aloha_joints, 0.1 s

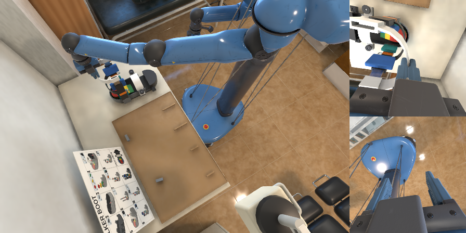R joints 1 -46 140 0 -94 0, 165 -216 103, 0 0 -100, 0 -100 0, 72. L joints -18 66 33 0 -99 125, 712 14 289, -1 0 -100, 95 31 -1, 5. Torso joints 755. Base. Camera 421 591 1121, -5 -34 -94, -98 18 -1
[-0.306, 1.146, 0.573, 0.007, -1.726, 2.189, 0.05, 0.009, -0.800, 2.447, 0.002, -1.647, -0.008, 0.77, 0.755, 0.000, 0.000, 0.000]

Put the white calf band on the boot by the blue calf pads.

[-0.306, 1.139, 0.536, 0.007, -1.681, 2.189, 0.00, 0.009, -0.800, 2.447, 0.002, -1.647, -0.007, 0.77, 0.755, 0.000, 0.000, 0.000]
